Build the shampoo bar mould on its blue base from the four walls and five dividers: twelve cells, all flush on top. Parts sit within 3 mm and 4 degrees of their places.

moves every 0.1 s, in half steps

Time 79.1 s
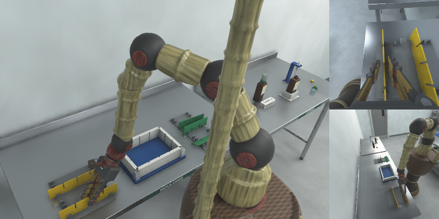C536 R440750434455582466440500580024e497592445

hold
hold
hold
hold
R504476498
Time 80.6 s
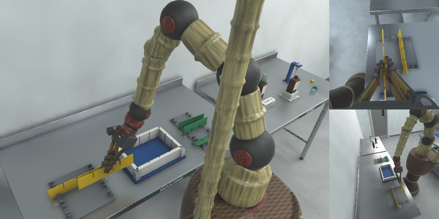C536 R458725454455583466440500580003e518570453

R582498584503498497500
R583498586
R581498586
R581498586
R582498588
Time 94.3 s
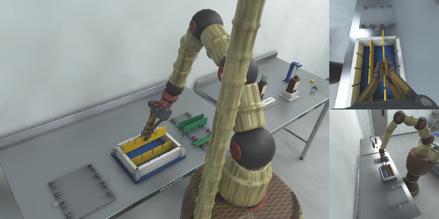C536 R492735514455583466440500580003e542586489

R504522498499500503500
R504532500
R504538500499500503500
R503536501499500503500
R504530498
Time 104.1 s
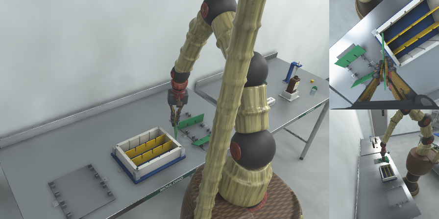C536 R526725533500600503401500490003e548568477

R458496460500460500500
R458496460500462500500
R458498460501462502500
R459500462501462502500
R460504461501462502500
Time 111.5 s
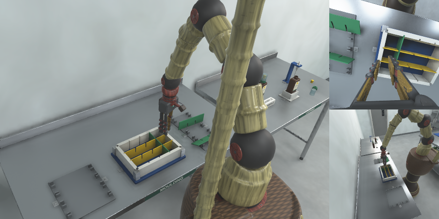C536 R518732529499600500442499419028e541574478

R545502546500462500500
R545502546500462500500
R544502548503460501500
R544504548502460499500
R544502548502462499500
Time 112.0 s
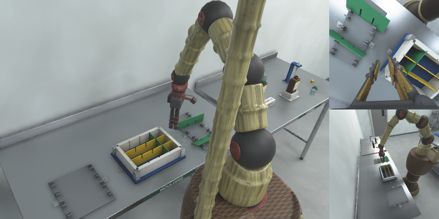C536 R529734542499600499474499403028e548578485

R543502546500462500500
R545504546500462500500
R543504546502462499500
R541502547502462499500
R541502547502462499500
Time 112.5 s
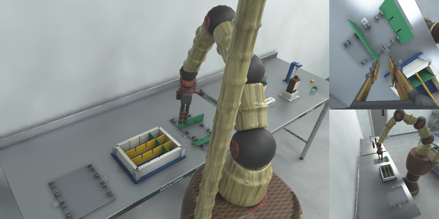C536 R540735555499600499509499400028e555583492

R543502546502460499500
R543504546503460501500
R543502546503462501500
R542502545504464498500
R536500541504466498500
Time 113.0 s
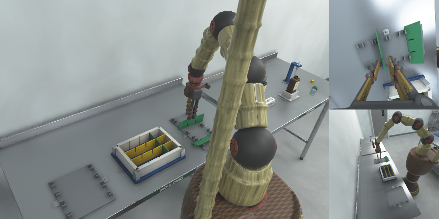C536 R551737568500600500542500409028e561589497

R530502532502472499500
R518500520502482499500
R509498509502490499500
hold
hold
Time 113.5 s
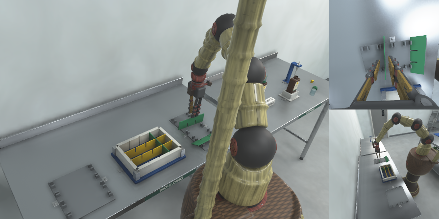C536 R554737572500600500553500415028e564592500

R500496496
hold
hold
hold
R497496497
R494496496
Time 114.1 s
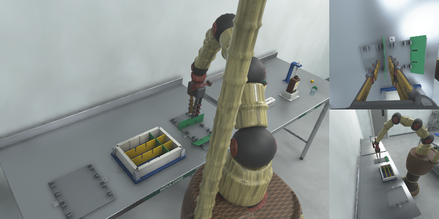C536 R554737572500600500553501415028e564592500

hold
hold
hold
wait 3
R500500496
R500506496
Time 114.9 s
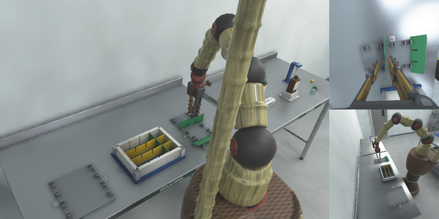C536 R554738572500600500553501415028e563592500

R501522493
R501538493502502499500
R501546493
R500544496500500500472
R499528498
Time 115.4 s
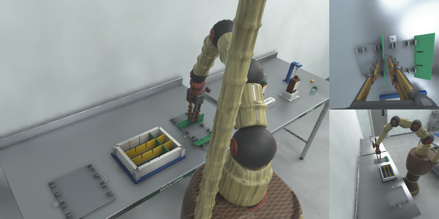C536 R554749572500600500552500415028e563599503

R500514496
R498500496502500499500
hold
hold
hold
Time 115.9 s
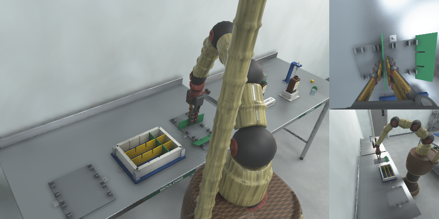C536 R554750571500600501552501415009e563600503

hold
hold
R499484498
R499464498
R499428498
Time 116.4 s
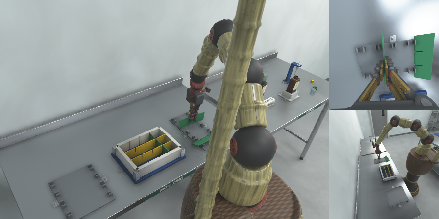C536 R554745572500600501552501415003e563598502

R498402496
R493394490500506500500
R484408479498512501500
R468442464498522501500
R454474453498530501500
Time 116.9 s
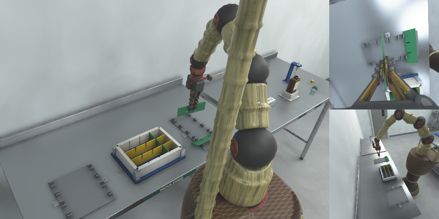C536 R550725566500600501542501409003e562582493

R446494443498536501500
R444496440498540501500
R445496437498540501500
R447494436498540501500
R446494439499540503500
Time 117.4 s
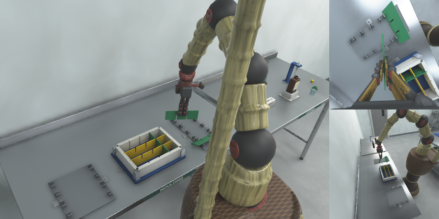C536 R536725551500600501508501400003e554576486

R446496439499540503500
R446498439499540503500
R446498439501540502500
R446496439501540502500
R448496438499540503500
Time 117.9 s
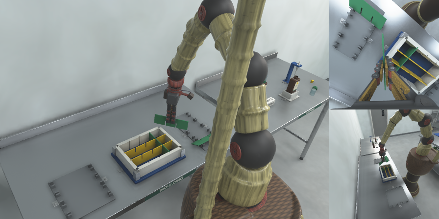C536 R521725535498600502471501404003e546571478

R448496438499540503500
R447496441499540503500
R447496441498540501500
R449498440500540500500
R449500440501540502500
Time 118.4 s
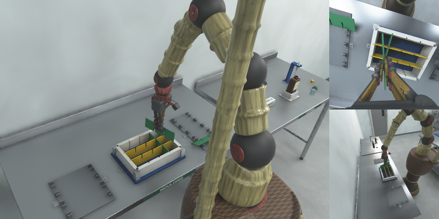C536 R507725519499600503439501421003e538568469

R450504439501540502500
R455510448501536502500
R462518456499530503500
R478524471499520503500
R491522484499510503500
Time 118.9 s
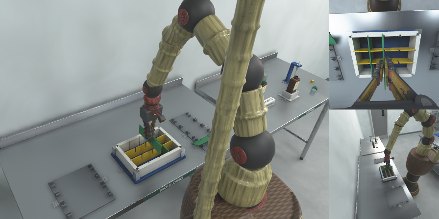C536 R497730508498600504421501439003e530569464

R499514494
R502506499
hold
hold
hold
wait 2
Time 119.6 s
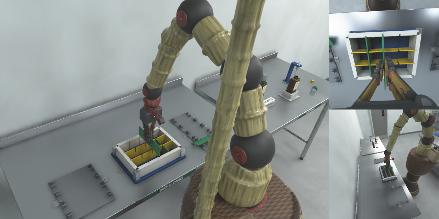C536 R496732508498600503420500440003e529571465

R506498499
hold
hold
hold
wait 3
R503496501
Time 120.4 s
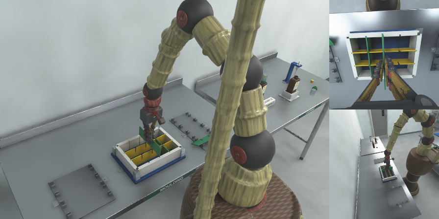C536 R497732508498600503420500440003e529571466

R503498501
R503500501
R502502499
R502502499
R502504499
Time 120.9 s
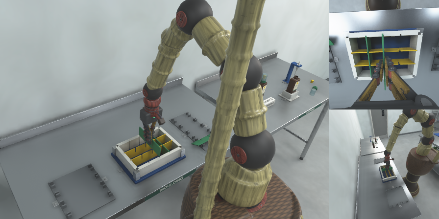C536 R497733508498600503420500440003e529572466

R503504497
R505504496
R505506496
R504512498
R503520501498500496500
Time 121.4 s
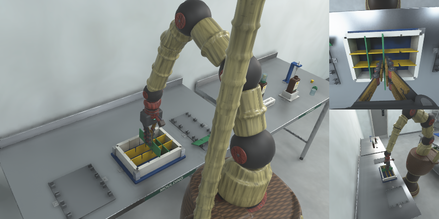C536 R497735508498600503420500440003e528573467

R503526501496500495500
R502526499497500497500
R502522499497500499500
R502522499
R504524498
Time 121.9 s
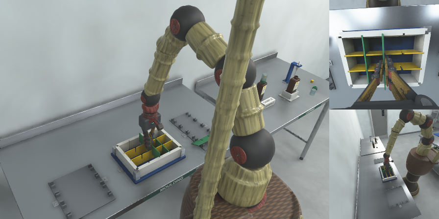C536 R496743508501600500420501440003e524579471

R504524498
R504518498
R502512499
R502506499
hold
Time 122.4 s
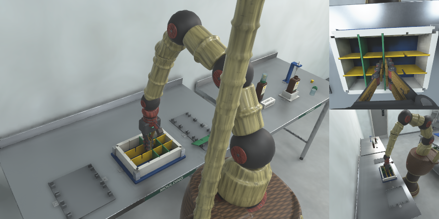C536 R496748508500600500420501440003e523584473

R504498498
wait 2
R504498498500500500510
R504496498500500500509
hold
R502496499
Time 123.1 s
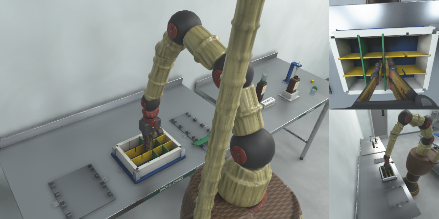C536 R497748508500600500420501440011e523583473

hold
hold
hold
hold
R504478498
R504456498
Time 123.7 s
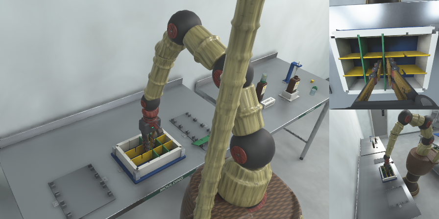C536 R497747508501600500420501440015e523583473

R503422501
R507404501500504500497
R519416503500510500500
R537448505499518498500
R557478509499526498500
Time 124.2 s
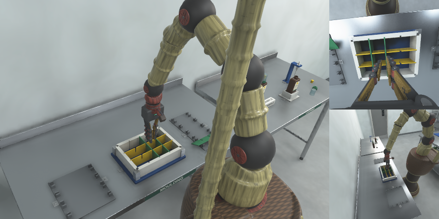C536 R500728509500600501416501445015e531569465

R571492516499534498500
R581498514499540498500
R583496513499540498500
R582496511501540497500
R582498511501540497500
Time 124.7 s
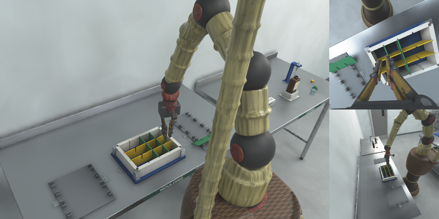C536 R520728513501600500403501476012e542567468

R580498512501540497500
R581496514501540497500
R581496514501540497500
R583498513501540497500
R583498513502540499500
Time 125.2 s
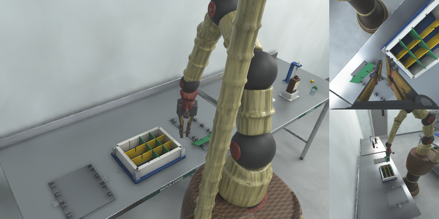C536 R541728517503600500401503513012e554566471

R580496512503540501500
R576496512507538506500
R569498513513536509500
R562498511517532514500
R557496509519530518500
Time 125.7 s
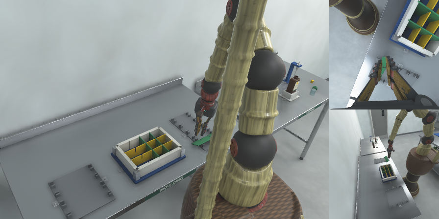C536 R560728521495600507411493545012e568565471

R554496508519526518500
R552496509519526518500
R550496508518526520500
R552496507519526522500
R552498507518526525500
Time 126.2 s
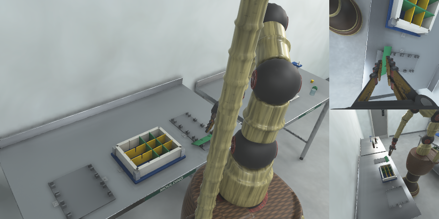C536 R574727524481595526427469561012e581571455

R550500508519526527500
R543502507519522527500
R536506506521516528500
R521518504526510528500e535552491
R509530500529506526500
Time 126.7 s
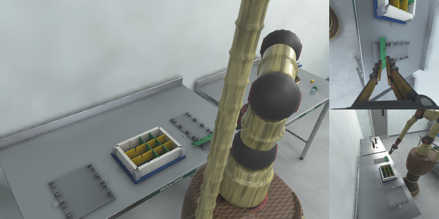C536 R584729527464581546450441563012e590585444

R500544500531504525500e545568526
R497550499533502525500
R497554497532500523500e557588549
R497552497531500521500
R498548496526500519500e560588554
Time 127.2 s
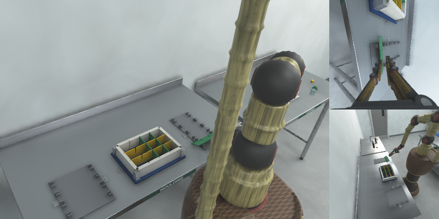C536 R585743528450556566466417544012e603606452

R496542495523500518500
R495532494517500512500e539566537
R495518494510500507500e523536527
R496504495e512514517
Re503506507
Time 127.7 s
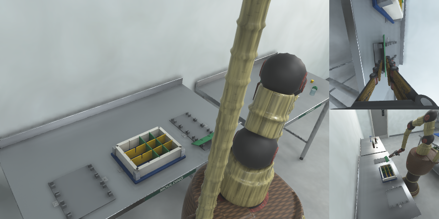C536 R585750528445542572475409533012e612619460

hold
hold
R499498498
hold
hold
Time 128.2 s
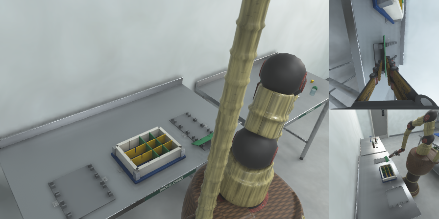C536 R584750527445542572475409533012e612619461

R497498497
hold
R497496497
hold
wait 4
R496496500
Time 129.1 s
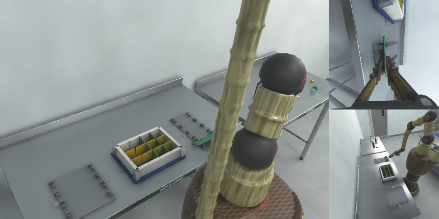C536 R584750527445542572475409533012e612619461

R492498506
R483502516
R478506525
R476510529
R478512525
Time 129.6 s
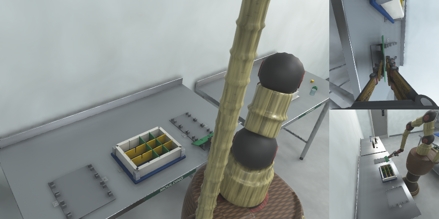C536 R580752533445542572475409533012e608621464

R483508516
R491502509
hold
R499496498
hold
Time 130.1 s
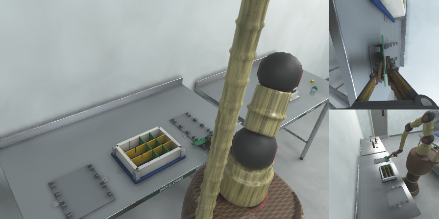C536 R577754535445542572475409533012e606623466

hold
R499496498500500500488
hold
R499496498
hold
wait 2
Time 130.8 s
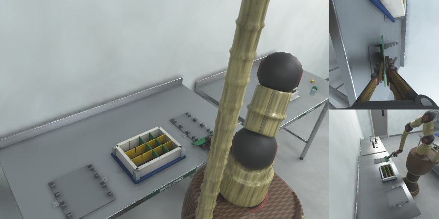C536 R577754536445542572475409533004e606623466

hold
hold
hold
hold
R499484498
R499466498
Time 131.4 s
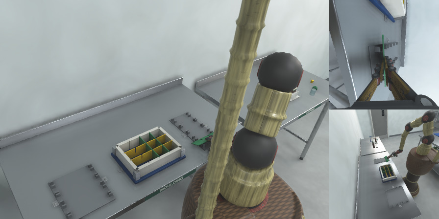C536 R577753535445542572475409534003e606622466

R499432498
R497402499500500500500
R499386498493500494500
R499384498484498490500
R499396498477498484500
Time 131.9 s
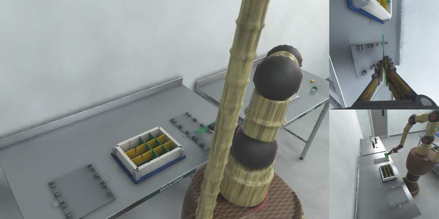C536 R577730535447548570471412538003e600598457

R499414498474498481500
R499448498471500480500
R501476497471500480500
R500494496471500480500
R500498496473500479500
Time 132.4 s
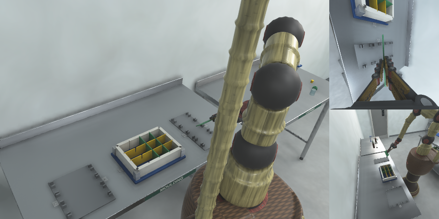C536 R577718535458572555457431558003e591576452

R500498496473498479500
R499496494473498479500
R492498493472496477500
R482498489476492476500
R464498483480484474500
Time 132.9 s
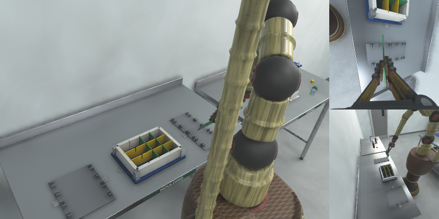C536 R576718534473590535443456570003e585565460

R451496478482478475500
R445496475485476476500
R445498475486476480500
R447498476485476482500
R448498477486474484500
